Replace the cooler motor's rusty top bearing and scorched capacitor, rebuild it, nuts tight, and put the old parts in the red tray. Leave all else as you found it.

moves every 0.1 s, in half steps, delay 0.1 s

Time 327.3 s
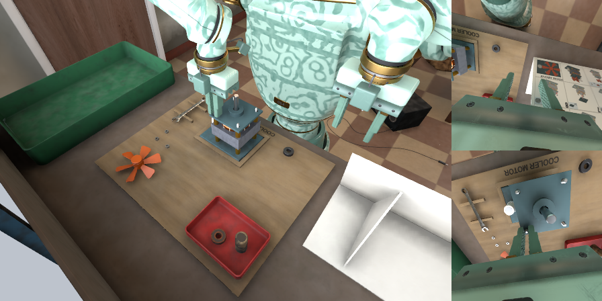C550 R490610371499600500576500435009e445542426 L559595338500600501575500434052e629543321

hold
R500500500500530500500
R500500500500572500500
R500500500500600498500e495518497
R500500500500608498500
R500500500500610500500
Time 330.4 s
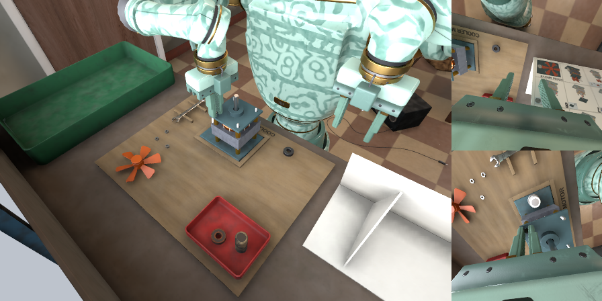C550 R490611371500600501580499561009e442569423 L559595338500600501575500434052e629543321

hold
hold
hold
hold
R500500502498498500515
hold
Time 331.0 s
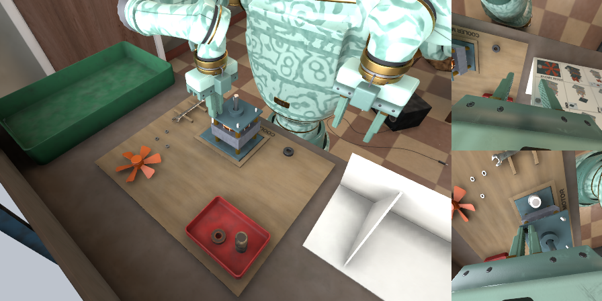C550 R490611371500600500575500566011e442569423 L559595338500600501575500434052e629543321

hold
R500498500
hold
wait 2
R500478502
R498460500500492502500
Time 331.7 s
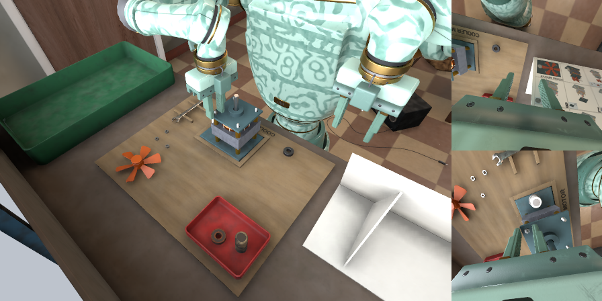C550 R490609371500600500575500566024e442568423 L559595338500600501575500434052e629543321

R490464500500466502500
R480480500500438500500
R469492500500416500500
R467498498500404500500
R467504498500398500500
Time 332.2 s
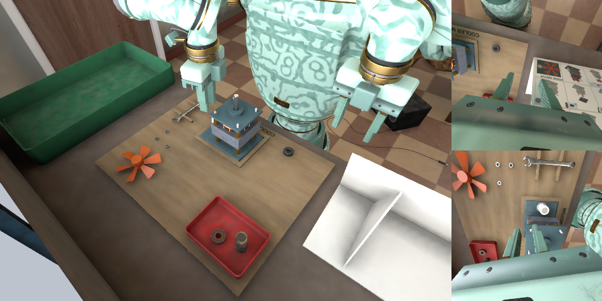C550 R484604371500600500525500597024e440559427 L559595338500600501575500434052e629543321

R469510498500396500500
R471516499500398500500
R473518499498398502500
R473522499498398502500
R475522498500396500500
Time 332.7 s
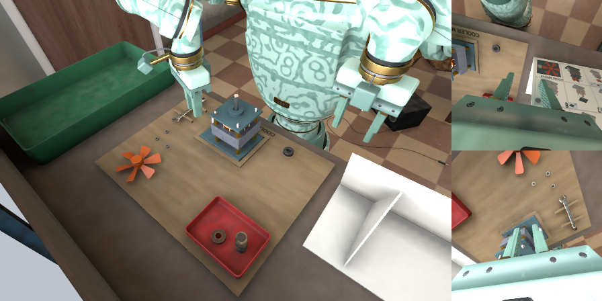C550 R477609370500600500436500577024e438556431 L559595338500600501575500434052e629543321

R476524500500396500500
R476524500500398500500
R475522498500398500500
R475522498500398502500
R475524498498398502500
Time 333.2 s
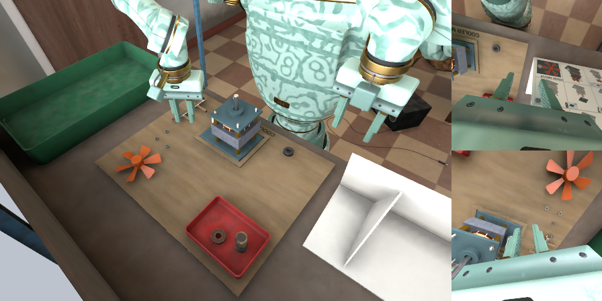C550 R470615370500600500400500492024e437554434 L559595338500600501575500434052e629543321

R475524498500398500500
R476522500500398500500
R473522499500396500500
R473524499500396500500
R475524498500398500500
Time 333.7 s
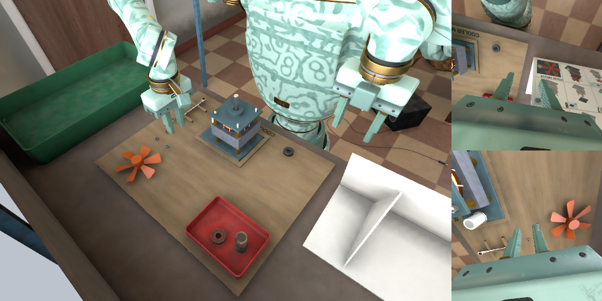C550 R463622369500600500449500414024e437554435 L559595338500600500575500434052e629543321

R475524498500398500500
R475522498500398500500
R478520500498404500500
R480520500498412502500
R484516499500432502500
